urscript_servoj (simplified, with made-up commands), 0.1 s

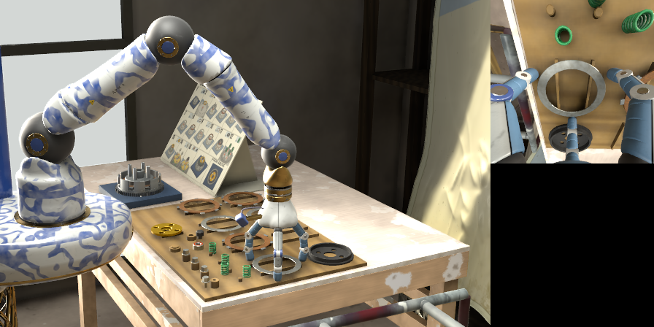R joints 21 46 13 99 -15 37 -77, 535 -95 23, 0 0 -100, 22 98 1, 116, tips 0 -65 147, 57 33 146, -58 33 147. Torso joints 531. Base. Camera 144 -1590 708, 20 94 -29, 98 -21 1
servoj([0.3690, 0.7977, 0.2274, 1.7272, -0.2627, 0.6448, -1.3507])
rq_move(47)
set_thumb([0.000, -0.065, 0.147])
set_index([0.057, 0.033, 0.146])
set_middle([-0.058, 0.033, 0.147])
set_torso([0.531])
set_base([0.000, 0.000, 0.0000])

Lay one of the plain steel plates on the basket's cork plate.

servoj([0.3663, 0.7992, 0.2250, 1.7277, -0.2648, 0.6423, -1.3488])
rq_move(72)
set_thumb([0.000, -0.061, 0.146])
set_index([0.049, 0.029, 0.146])
set_middle([-0.051, 0.029, 0.146])
